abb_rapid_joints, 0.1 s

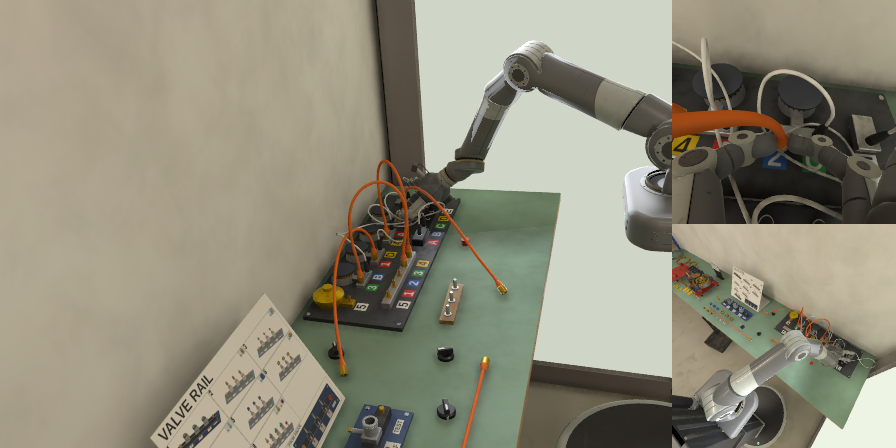R joints 22 64 -11 87 -44 -38 136, 785 -303 55, 77 -2 -64, 2 -100 5, 9, tips 0 -19 159, 30 127 155, 0 13 162, -30 124 157. Torso joints 878. Base. Camera 273 1548 1019, 33 -82 -46, -94 -32 -12
MoveAbsJ [22.3,63.7,-10.8,87.1,-44.1,-37.7,135.6], vmax, fine, tool0;
g_MoveTo 8.7;
Set_thumb [0.0,-18.9,159.4];
Set_index [30.3,127.1,154.7];
Set_middle [0.0,13.1,162.1];
Set_ring [-30.3,124.3,157.4];
Set_torso [877.8];
Set_base [0.0,0.0,0.0];

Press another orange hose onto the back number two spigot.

MoveAbsJ [24.3,63.9,-9.9,87.2,-47.9,-40.4,137.4], vmax, fine, tool0;
g_MoveTo 0.0;
Set_thumb [0.0,9.4,137.9];
Set_index [30.3,126.5,154.9];
Set_middle [0.0,-28.8,124.9];
Set_ring [-30.3,126.6,155.6];
